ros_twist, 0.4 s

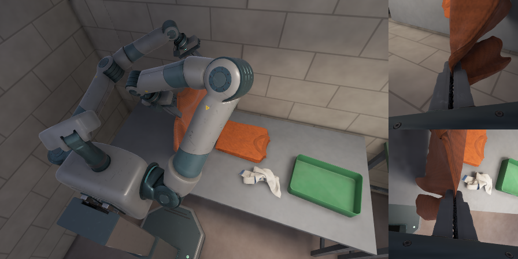R 388 -138 645, 30 -30 -91, 0 -95 32, 3. L 761 -137 633, 27 -49 -83, -16 83 -54, 3. Base. Camera -109 -467 1342, 51 27 -81, 34 -94 -10

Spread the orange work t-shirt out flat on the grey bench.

right_twist: {linear: {x: 0.001, y: 0.087, z: -0.080}, angular: {x: 0.02, y: 0.03, z: 0.00}}
right_gripper: {position: 0.000}
left_twist: {linear: {x: 0.000, y: 0.084, z: -0.099}, angular: {x: 0.06, y: 0.01, z: -0.02}}
left_gripper: {position: 0.000}
cmd_vel: {linear: {x: 0.000, y: 0.000}, angular: {z: 0.000}}
